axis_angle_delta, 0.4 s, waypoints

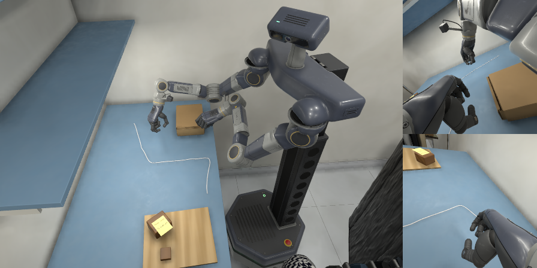R 563 -281 109, -28 13 -95, 87 45 -20, 10, tips 18 29 106, 18 65 108, 6 43 74, -10 40 66, -22 39 59. L 344 -246 110, 29 -20 -94, -96 -5 -28, 10, tips 17 -29 106, 18 -64 108, 7 -43 75, -10 -40 66, -21 -39 59. Base. Camera 576 809 1026, -15 -73 -67, -97 23 -3

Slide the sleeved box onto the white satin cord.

right position: -8.4 -10.8 1.3; rotation: 0.14 0.66 -0.74 25.3; gripper: 1.0; thumb: 0.0 0.0 0.0; index: 0.0 0.0 0.0; middle: 0.0 0.0 0.0; ring: 0.0 0.0 0.0; little: 0.0 0.0 0.0
left position: -0.8 -12.7 1.4; rotation: -0.56 -0.81 -0.18 18.1; gripper: 1.0; thumb: 0.0 0.0 0.0; index: 0.0 0.0 0.0; middle: 0.0 0.0 0.0; ring: 0.0 0.0 0.0; little: 0.0 0.0 0.0
base: 0.0 0.0 0.0
